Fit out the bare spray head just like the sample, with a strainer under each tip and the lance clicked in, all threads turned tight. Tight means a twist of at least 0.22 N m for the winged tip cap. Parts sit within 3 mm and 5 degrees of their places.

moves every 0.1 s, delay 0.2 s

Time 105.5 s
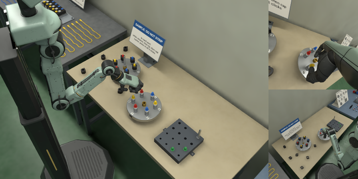C548 R500824534502600500600498504028t522524629i522589631m508553589r487548580e397810507

hold
Rt501497505i499505507
Rt500487515i497516516
Rt499474518i497528517
Rt500468512i499525510
Rt499476504
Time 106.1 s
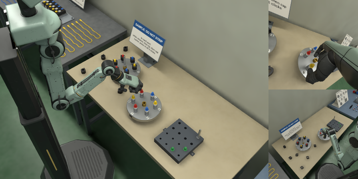C548 R500825534502600500600498504042t522516640i520601644m508553589r487548580e397810507

Rt498488499i501508499
hold
hold
hold
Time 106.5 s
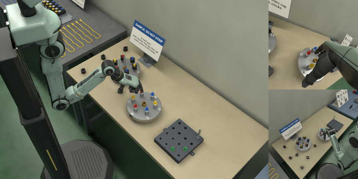C548 R500825534502600500600498504082t521488648i519624649m508553589r487548580e397810507

R498496504500496500500t500508502i500491502
R495494508500491500500t500512502i500488502
R493495512500487500500t500514501i500486501
R490499515500483500500t500512500i500489500
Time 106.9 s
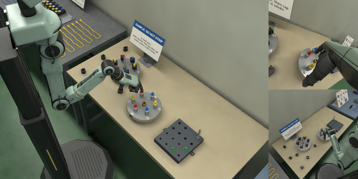C548 R499823536502600500600498508076t520491648i520620650m508553589r487548580e397810507

R490501515500482500500t500510500i500490500
R491502514500482500500t500509500i500490500
R492503514500481501500t500510500i500489500
R492504514500481501500t500511500i500489500
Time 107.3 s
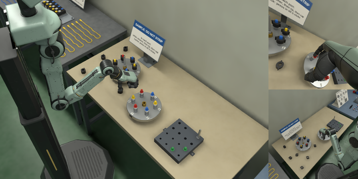C548 R495823542502600500594498533053t520506649i520605650m508553589r487548580e396810507

R492505513501482501500t500510500i500489500
R493505511501482500500t500509500i500495500
R493505511500482500500t500502500i500496500
R493505511500482501500t500503500
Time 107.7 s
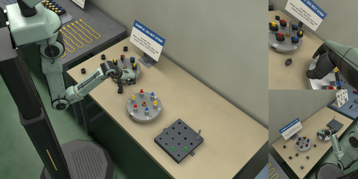C548 R492825548501600500581499558034t520519649i520591650m508553589r487548580e397810507

R494506511501482501500t500500499i500497500
R494506511501482500500t500505499i501494499m500500499r500500498
R494507510500482500500t500502500i499500500m500500501r499500500
R493507510500482501500i500501500
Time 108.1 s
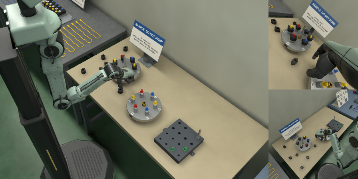C548 R489827553501600501562499579029t520522648i520588650m508553589r487548580e399810508

R494507510500482501500i499503500r500500501
R495507510500482500500i500501500
R494508509500482500500
R494509509500482501500
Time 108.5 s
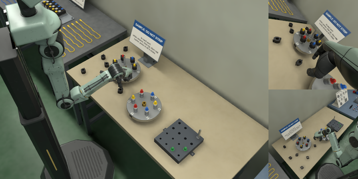C548 R486831558501600500537500593028t520524649i520588650m508553590r486548579e404810509

R494510509500482501500
R495511509500482500500
R495512509500482500500
R495513508500482501500
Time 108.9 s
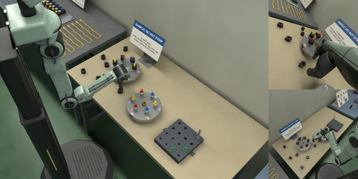C548 R484835562500600500510500600028t520524649i520589650m508553590r487549579e409810510

R496514507500483501500
R496516506500483500500
R497518505501483500500
R498519504500484500500
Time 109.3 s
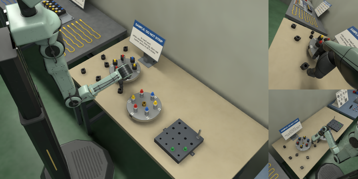C548 R482841565500600500482500598028t520524649i520589650m508553590r487549579e414810512

R499517502500490500500
R500512500
R500506499500500500500
hold
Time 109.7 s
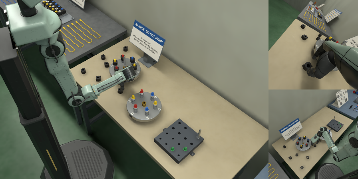C548 R481849567500600500464500593028t520524649i520589650m508553590r487549579e418809513

hold
hold
R500506498
R500513496t500502500i500498500
R500516497t500503500m500500499
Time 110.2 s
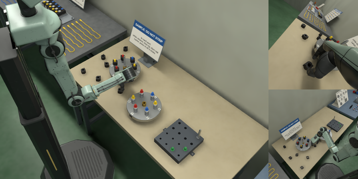C548 R481850567500600500464500593028t520524649i520589650m508553590r487549579e417810513

R500516499t500506499i501494499m500500497r500500498
R499512500t500502500i500498500m499500500r500500501
R500506501t499504500i500496500r500500501
R500502501
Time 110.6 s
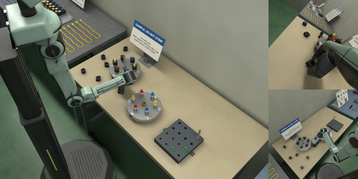C548 R481856566500600500464500593024t520527649i520586650m508553589r487549579e416810513

Rt500504500i500496500
Rt500504500i500496500
Rt500504500i500496500
Rt500501500i500499500
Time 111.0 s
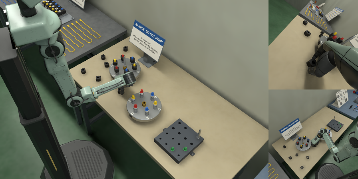C548 R481858566500600500464500593018t519531649i520583650m508553589r487548579e416810513

R500499501t500504499i500495499m500500498r500501499
R500495501t501509498i501491498m501500496r500500496
R500488500500501500500t501510497i501489497
R503477499500503500500t501510498m500500496r500500496
R508468498500505500500t500506499i501494499m500500496r500500497
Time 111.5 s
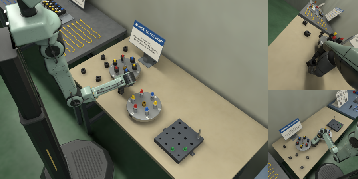C548 R481857566500600500464500593015t520533649i520581650m508553588r487549578e416810513

R517462495499508500500t500505499i501495499m500500496r500500497
R525460492499510501500t500507499i501494499m500500496r500501497
R531462489500512501500t501508498i501492498m500500496r500501497
R536465486500513500500t501509498i501491498m500500496r500501497
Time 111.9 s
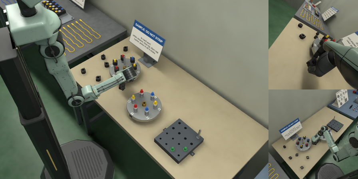C548 R485844564501600500472500596015t520533649i520580650m508553583r487548573e419809513

R538469483500513500500t501510498i501490498m500500497r500501497
R538473479500514500500t500509498i501491498m500501497
R538476475499514500500t500510498i501490498r499501498
R536478470499514500500t500509498i501491498r499502499
